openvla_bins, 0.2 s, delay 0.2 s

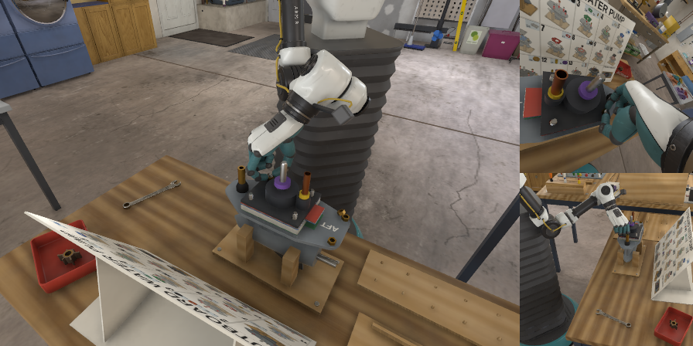R 20 12 594, -1 80 61, -94 21 -28, 2, tips 17 34 106, 18 59 109, 6 43 70, -10 40 63, -21 39 57. Base. Camera 562, 1 -79 -61

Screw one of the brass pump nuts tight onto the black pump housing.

127 128 128 127 75 88 6 128 133 128 129 123 128 128 128 130 128 128 130 128 128 130 128 128 128
